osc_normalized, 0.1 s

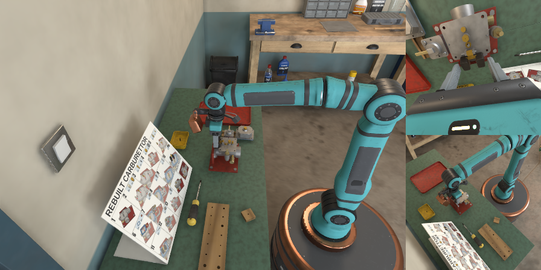R 642 91 120, 0 0 -100, -27 96 0, 63. Camera 338 846 871, 33 -67 -66, -91 -41 -4

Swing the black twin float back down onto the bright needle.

[-0.004, -0.001, -0.016, 0.000, 0.000, 0.000, -0.14]
